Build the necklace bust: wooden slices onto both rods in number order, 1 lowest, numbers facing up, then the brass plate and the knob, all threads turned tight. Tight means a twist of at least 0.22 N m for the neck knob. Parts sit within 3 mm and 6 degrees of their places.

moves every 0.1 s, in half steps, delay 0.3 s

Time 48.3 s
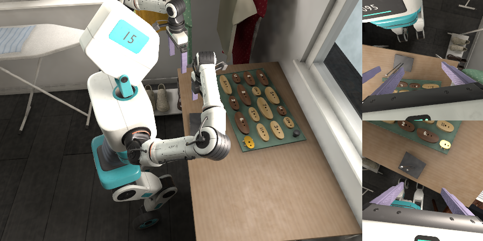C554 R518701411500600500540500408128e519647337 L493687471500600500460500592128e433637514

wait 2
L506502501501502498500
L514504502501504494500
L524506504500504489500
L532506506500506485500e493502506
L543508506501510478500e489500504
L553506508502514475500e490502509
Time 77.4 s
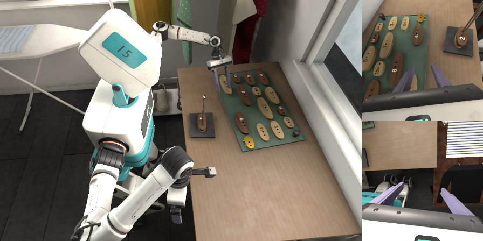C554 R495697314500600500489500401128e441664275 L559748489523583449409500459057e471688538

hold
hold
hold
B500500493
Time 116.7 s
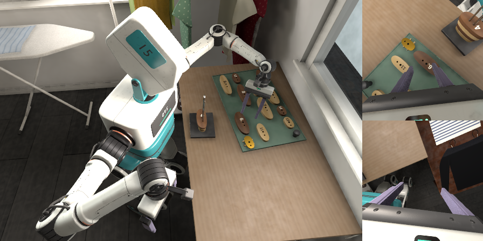C554 R481697306500600500456500410128e417664288 L584749440481592466412500548064e543680515

R500500500
hold
hold
hold
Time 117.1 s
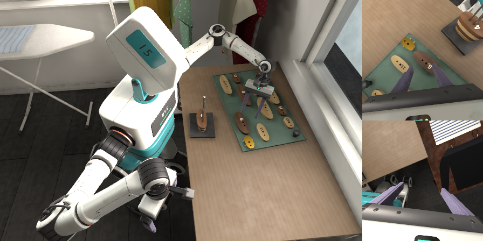C554 R482697306500600500457500410128e418664288 L584749440482592466412500548064e542680515

hold
hold
hold
hold
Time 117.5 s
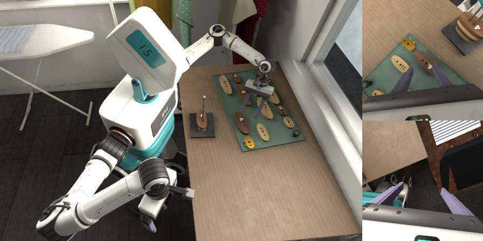C554 R482697306500600500457500410128e417664288 L584749440481592466412500548064e542680515

hold
hold
hold
L510500511500494500500
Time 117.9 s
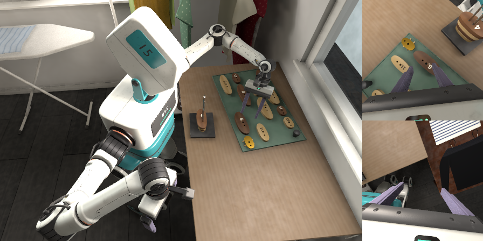C554 R482697306500600500457500410128e417664288 L584749440481592466412500548064e542680515

L524500524500488500500
L539500539500482500500
L552500551500476500500
L563498561500470500500
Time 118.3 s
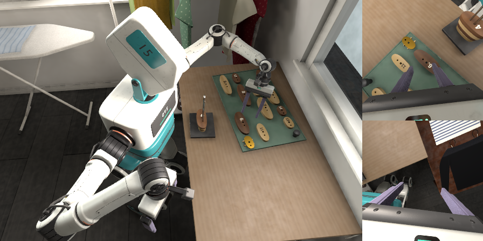C554 R482697306500600500457500410128e417664288 L587749444484592465410500543064e542681516

L568498568500468500500
L569498570500466500500
L569500570501466498500e500498500
L570500569501466498500e505494494
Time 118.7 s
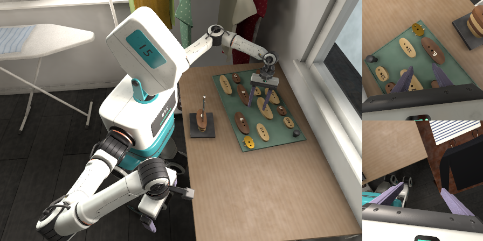C554 R482697306500600500457500410128e417664288 L601748457491592462402500521064e540683518

L570498569501466498500
L568504570500468500500
L565512566500470500500
L554526555503476499500
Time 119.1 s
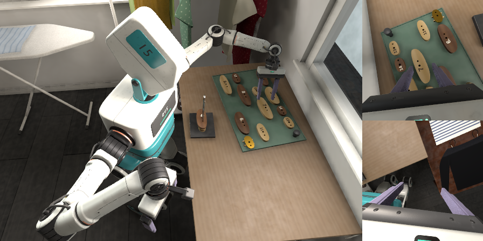C554 R482697306500600500457500410128e417664288 L614748471500592460400500499064e541683517

L543538541503486499500
L529538528501494498500
L519530517
L509516509
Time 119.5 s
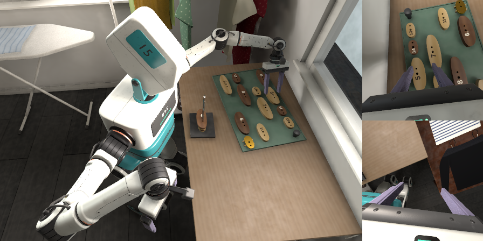C554 R481697306500600500457500410128e417664288 L626753483506592461402499482064e546685511

L504506502
hold
hold
hold
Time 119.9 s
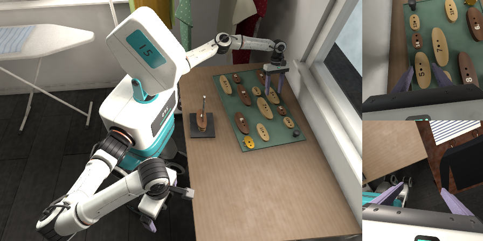C554 R482697306500600500457500410128e417664288 L628757485507592461402500481064e549688509

L500510500
L501518498500498500500
L501522498
L500522500
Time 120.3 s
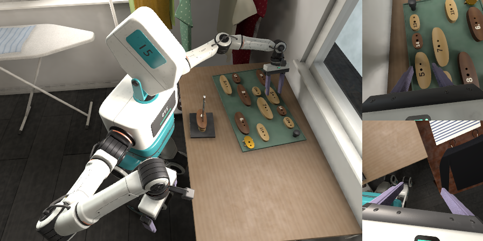C554 R482697306500600500457500410128e417664288 L628759485508592462402500481064e548688509

L502520501
L502516501
hold
hold
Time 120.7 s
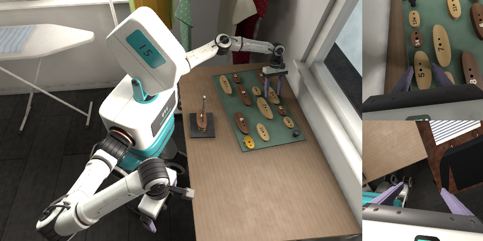C554 R482697306500600500457500410128e417664288 L629763485508592462402500480064e549690508

L498500499500500500477
hold
L500500500
hold
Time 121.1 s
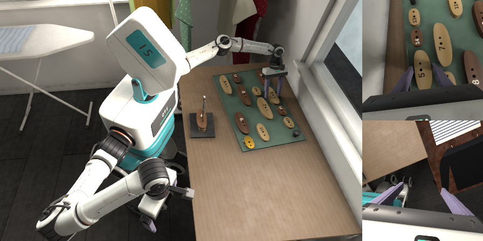C554 R482697306500600500457500410128e417664288 L628764485508592461402500480064e549690508

hold
hold
L500498500
L500482500
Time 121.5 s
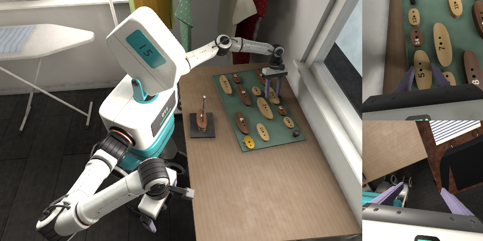C554 R482697306500600500457500410128e417664288 L628764485508592462402500480054e549690508

L499462497
L489442491500502500500
L474430480500504500500
L454434462500508500500
L436446443499514502500
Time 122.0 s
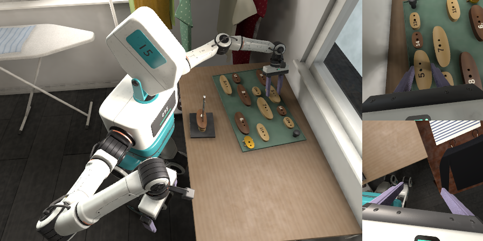C554 R482697306500600500457500410128e417664288 L627755483508592462402500481054e547687510

L426456436499516502500
L426460436499514502500
L430464440499512502500
L440468447499512502500
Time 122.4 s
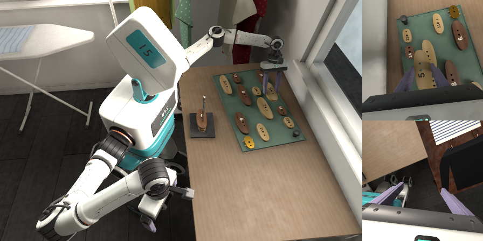C554 R482697306500600500457500410128e417664288 L615744473505592462401501489054e539683519

L456478461499510502500
L471486476
L487494490
L497498497
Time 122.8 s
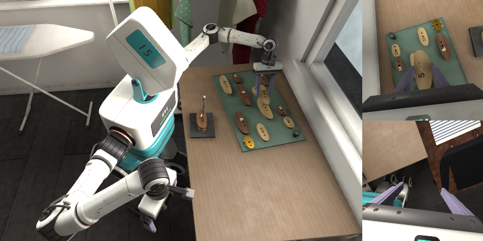C554 R482697306500600500457500410128e418664288 L602737461501592462400500497054e535683523

hold
hold
B500500501
B500500509
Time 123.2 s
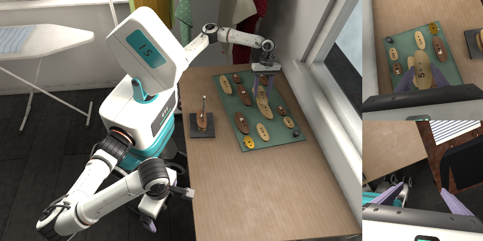C554 R482697306500600500457500410128e417664288 L601737461501592461400500497054e535683524

B500500523
R502500501 L499500502 B500500538
L498500504 B500500552
B500500562
L501500503 B500500568
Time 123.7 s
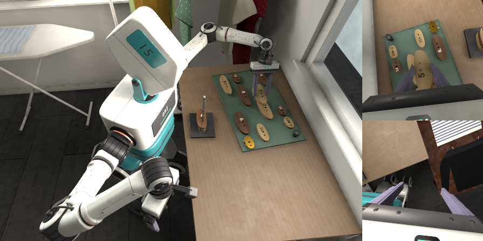C554 R487697308500600500461500408128e426664286 L599737468503592462400500493054e528683529

R502500501 B500500569
B500500566
R500500500 B500500559
R498500499 B500500549
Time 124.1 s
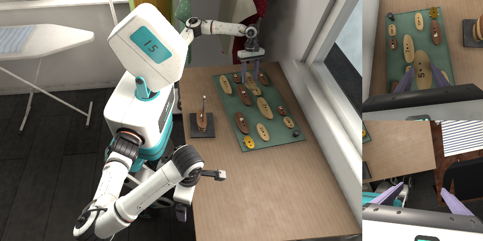C554 R507697318500600500479500402128e452664285 L586737496510592462403500474054e504684543

B500500536
B500500521
R499500497 L502498496
hold
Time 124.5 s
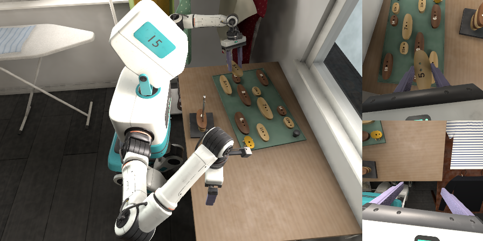C554 R523697330500600500496500400128e473664287 L571737519516592464409500458054e484684551

hold
hold
hold
hold
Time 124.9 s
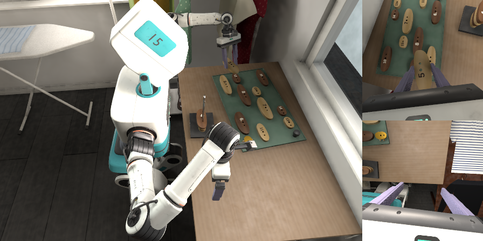C554 R525697331500600500498500400128e474664288 L569737521517592465410500456054e483683551

hold
hold
hold
hold
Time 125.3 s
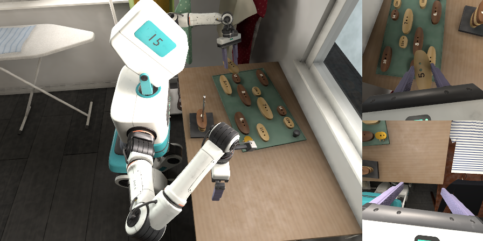C554 R525697331500600500498500400128e474664288 L569737521517592465410500456054e483683551

L493492486500502500500
L486484467500504500500
L479474449500508500500
L472468435500512500500
L465462421500514500500
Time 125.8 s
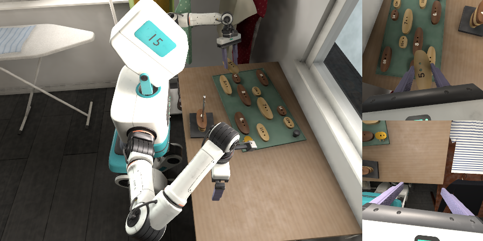C554 R525697331500600500498500400128e474664288 L568735518517592465410500457054e482683551

L463458416499514502500
L462458413499514502500
L462458413497514501500e510474491
L462456413497514501500
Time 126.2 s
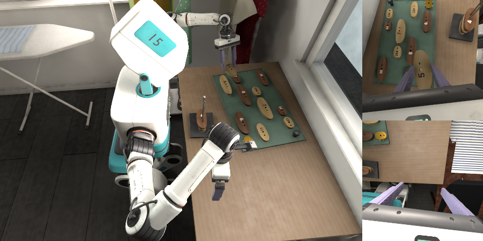C554 R525697331500600500498500400128e474664288 L561727502513592464406501466054e483682551

L462456413497514501500
L462458413500514500500
L462458413500514500500
L462458413497514501500e524460476
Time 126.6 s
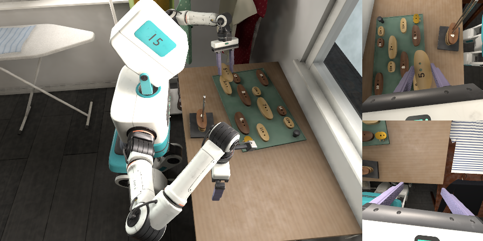C554 R525697331500600500498500400128e474664288 L552718483509592463403500476054e486676548

L462458413497514501500e524456471
L461456415498514499500e525456468
L463458416498514499500e527456464
L465464421497512501500
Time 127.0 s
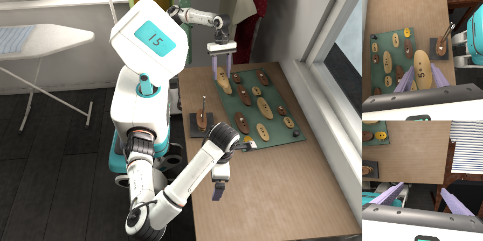C554 R525697331500600500498500400128e474664288 L545710466506592462401500485054e492667543

L467472431499510502500
L473490453500508500500
L479506473
L490508489
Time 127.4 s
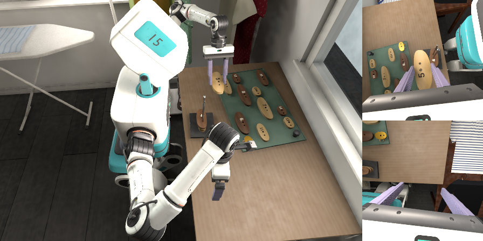C554 R525697331500600500498500400128e474664288 L536701447502592462400500495054e497658535

L497504497
L500502500
hold
hold
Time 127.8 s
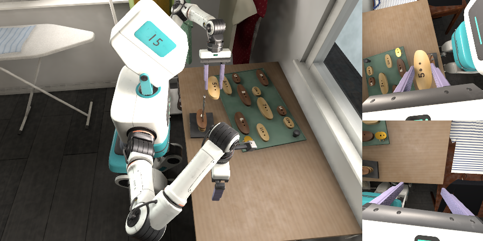C554 R525697331500600500498500400128e474664288 L533702443501592461400500497054e498657534

hold
hold
L487498490
L470498480
L457498470
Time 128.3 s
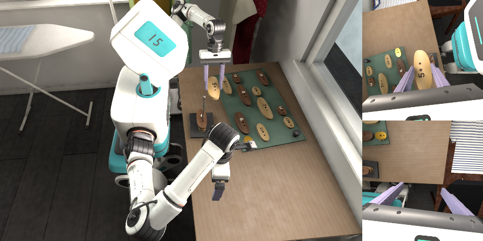C554 R525697331500600500498500400128e474664288 L533702443501592461400500497054e498657534

L451498467e493480490
L460500471e492482492
L473506481
L487512490
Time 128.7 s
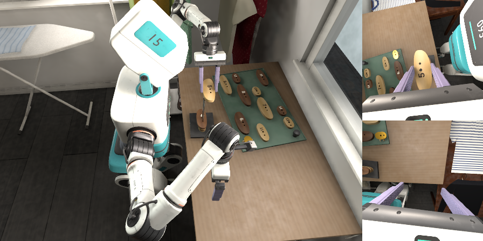C554 R525697331500600500498500400128e474664288 L525702437502592461400500497054e497654532

L496516498
L500520500
L500524500
L500528500
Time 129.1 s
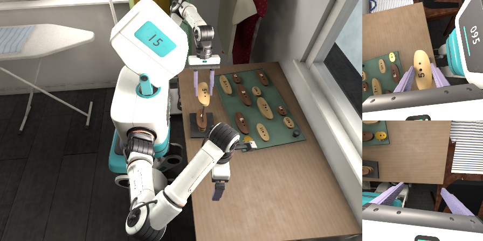C554 R525697331500600500498500400128e474664288 L521704435501592461400500497054e497653531

L500536500
L502552501
L502568501e509518509
L500584500e512520508
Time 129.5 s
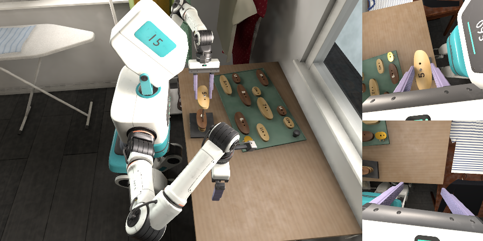C554 R525697331500600500498500400128e474664288 L522711435501592461400500497054e498656532

L500592500e515524505
L499594502e519526502
L499588502e520524500
L500572500e519518497
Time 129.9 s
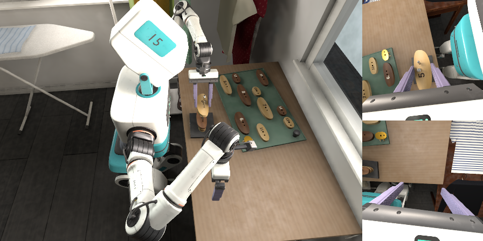C554 R525697331500600500498500400128e474664288 L522731435501592461400500497054e502660533

L500554500e517514497
L500536500e512508497
L500522500500500500513
hold
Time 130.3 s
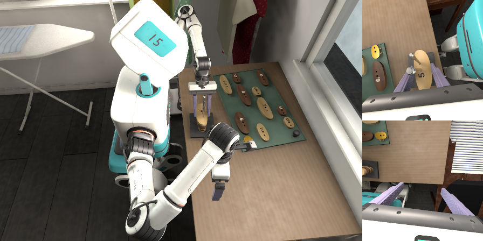C554 R525697331500600500498500400128e474664288 L522744435501592461400500497054e506665532

L500502500
hold
hold
hold
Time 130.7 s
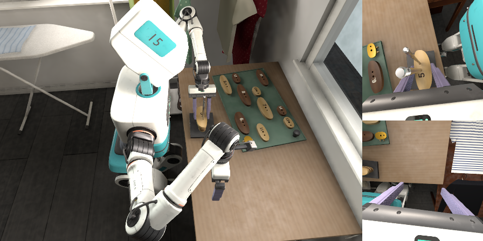C554 R525697331500600500498500400128e474664288 L522747435501592461400500497060e507666532

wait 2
L500486511
L503472523
L516468542
L535474555
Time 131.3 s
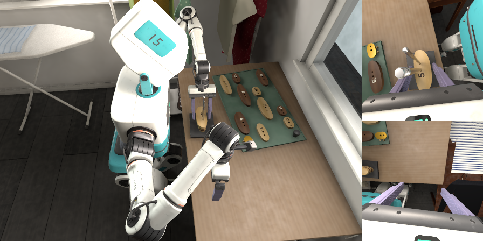C554 R525697331500600500498500400128e474664288 L522746435501592461400500497067e506666533

L564484544500500500500
L590492520e517504490
L601502504e540492470
L603508495e548494462
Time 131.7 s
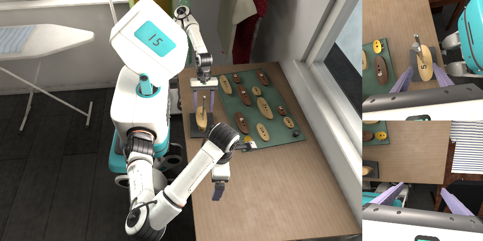C554 R525697331500600500498500400128e474664288 L527741444501592461400500497067e499670540

L602514487501492498500e552498457
L603518476501484498500e554502452
L598526467501480498500e554502447
L592536465499480497500e551506444
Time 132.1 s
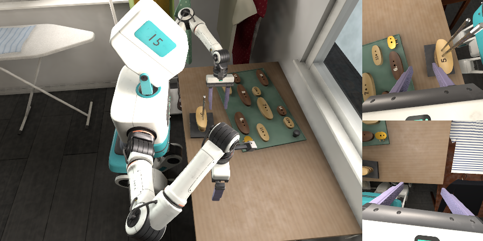C554 R525697331500600500498500400128e474664288 L551742444501592461400499495067e509669532

L578548471499484497500
L561554481499490497500
L542548490
L524536495
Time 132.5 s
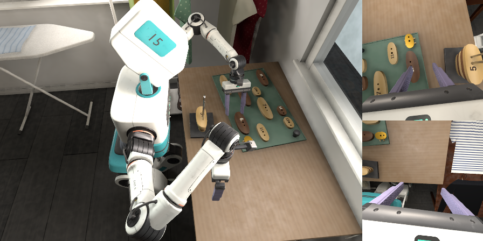C554 R525697331500600500498500400128e474664288 L569748438506592461401499483067e520671521

L512518499
hold
L500500500
hold
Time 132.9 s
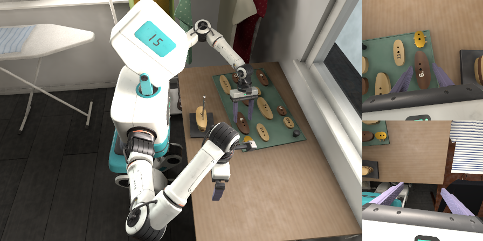C554 R525697331500600500498500400128e474664288 L577757436507592461402499480067e524676517

hold
L500510500
L502520501
L500524500
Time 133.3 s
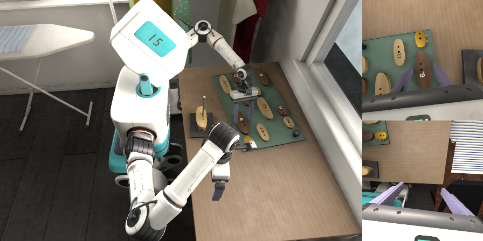C554 R525697331500600500498500400128e474664288 L577757436508592461402500480067e524676517

L500522500
L500518500
L501514498
L501510498
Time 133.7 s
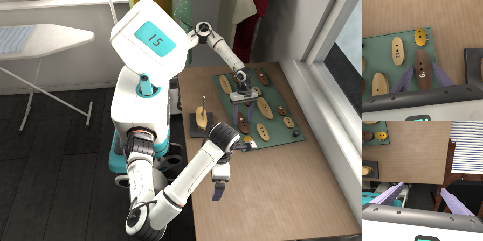C554 R525697331500600500498500400128e474664288 L577762437508592461402500480067e525678517

L500504500
hold
L500498500502500501475
hold
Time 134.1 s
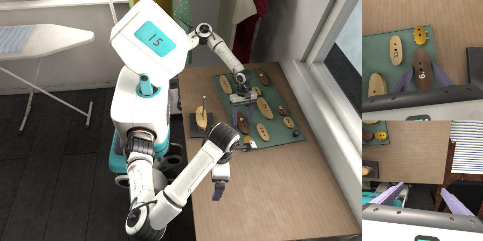C554 R525697331500600500498500400128e474664288 L577764436508592461402500480067e525679517

hold
hold
hold
hold
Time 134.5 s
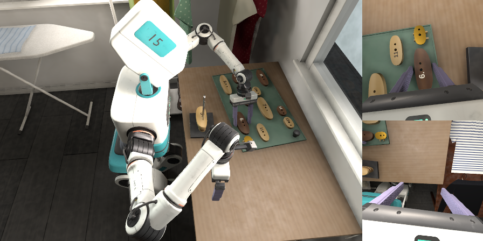C554 R525697331500600500498500400128e474664288 L577764436507592462402500480067e525679516

L500498500
L500484500
L500466500
L493444501
L484426502
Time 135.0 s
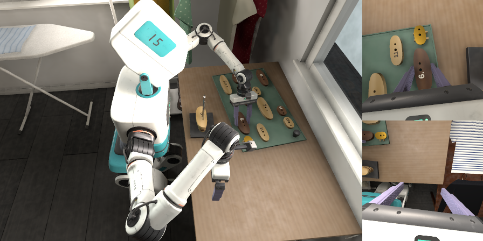C554 R525697331500600500498500400128e474664288 L577764436507592462402500480055e525678516

L467418505500502500500e471456520
L452416509500506500500e464456526
L443420510499508502500e463464529
L439422510499508502500
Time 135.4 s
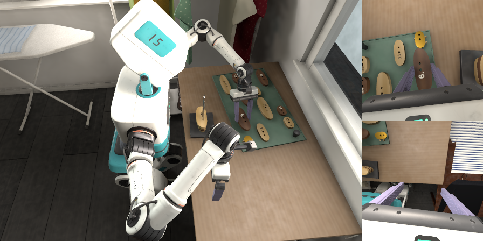C554 R525697331500600500498500400128e474664288 L575750437508592462402500480055e521671519

L436422511499508502500
L436422511500508500500
L437422509502508501500
L437422509501508503500
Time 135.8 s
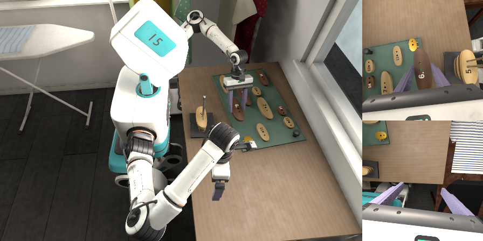C554 R525697331500600500498500400128e474664288 L562733439506592461401501485055e512664526

L437422509499508502500e463474514
L437422509499508502500
L439430508
L448442508501506503500
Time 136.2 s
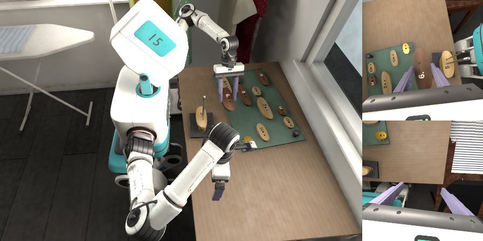C554 R525697331500600500498500400128e474664288 L549716441504592461400501491055e504659531

L458468505
L471494502
L484504502500502500500
hold
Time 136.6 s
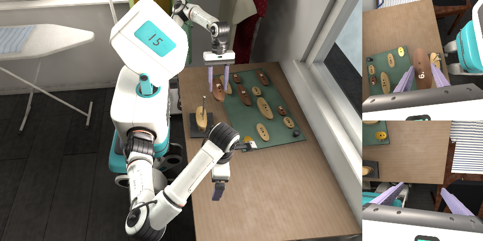C554 R525697331500600500498500400128e474664288 L537702443502592461400500496055e498656533

hold
hold
hold
hold
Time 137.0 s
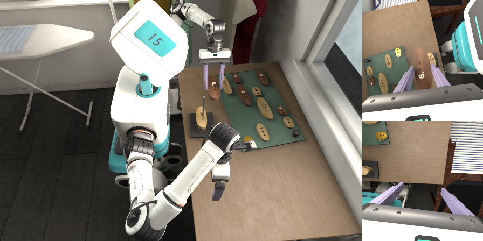C554 R525697331500600500498500400128e474664288 L533702443501592461400500497055e497657534

hold
L483500488
L467498476500502500500
L454496466e493480490
L450498465497504501500e492478488
L461504474e497488492
